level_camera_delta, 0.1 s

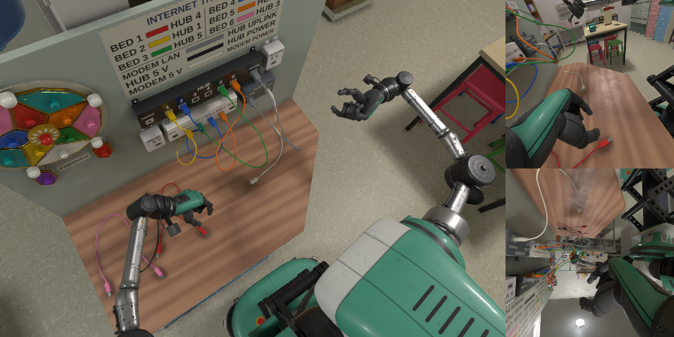R 320 762 547, -88 -45 -11, -27 69 -67, 17, tips 15 24 125, 15 70 126, 7 43 74, -10 40 66, -21 39 60. L -58 977 249, 34 91 -23, -68 6 -73, 17, tips 15 -25 124, 15 -69 126, 6 -44 74, -10 -40 66, -22 -39 60. Base. Camera 1099, 9 92 39, 100 -9 0

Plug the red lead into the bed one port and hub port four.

R500500500500500500499t500500500i500500500m500500500r500499499l500500500 L484551495485496491501t500500500i500500500m500500500r500500499l500500500 B500500500
